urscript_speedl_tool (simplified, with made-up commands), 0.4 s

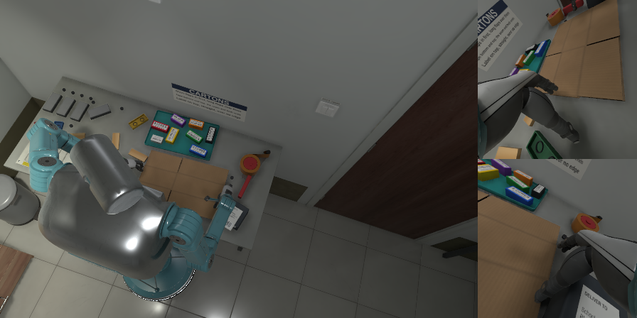R 47 1704 541, -27 96 0, 44 12 89, 96, tips 16 -12 123, 21 106 124, 4 106 125. L -411 1705 655, -4 99 -10, -86 -9 -50, 96, tips 15 10 124, 21 -102 126, 4 -103 125. Base. Camera 1758, 7 91 40, 100 -8 0

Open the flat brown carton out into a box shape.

right: speedl(in_tool([0.000, 0.000, 0.000, 0.00, 0.00, 0.00]), a=5)
right: rq_move(0)
right: set_thumb([-0.002, -0.001, 0.001])
right: set_index([0.000, 0.000, 0.000])
right: set_middle([0.000, 0.000, 0.000])
left: speedl(in_tool([0.007, 0.063, 0.002, -0.12, -0.14, 0.03]), a=5)
left: rq_move(0)
left: set_thumb([0.000, 0.000, 0.000])
left: set_index([0.000, 0.000, 0.000])
left: set_middle([0.000, 0.000, 0.000])
set_base([0.000, 0.000, 0.000])
